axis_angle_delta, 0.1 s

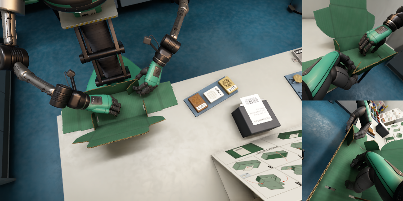R 526 -18 868, 1 0 -100, 11 99 0, 43, tips 15 18 124, 21 75 125, 4 76 125, -13 77 122, -27 78 109. L 463 124 895, -23 -68 -70, -97 25 7, 18, tips 15 -33 122, 20 -63 124, 4 -70 124, -13 -67 122, -27 -69 109. Base. Camera 844 94 1565, -39 10 -92, 29 96 -2

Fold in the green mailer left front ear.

right position: -0.1 -0.3 -1.3; rotation: -0.95 0.29 0.12 1.7; gripper: 4.5; thumb: 0.0 0.0 0.0; index: 0.0 0.3 0.1; middle: 0.0 0.0 0.1; little: 0.0 0.0 0.0
left position: 0.3 -0.4 0.1; gripper: 0.0; thumb: 0.2 -0.9 -0.2; index: 0.0 0.5 -0.1; middle: 0.0 0.3 -0.1; ring: 0.0 0.4 0.0; little: 0.0 0.3 0.0
base: 0.0 0.0 0.0
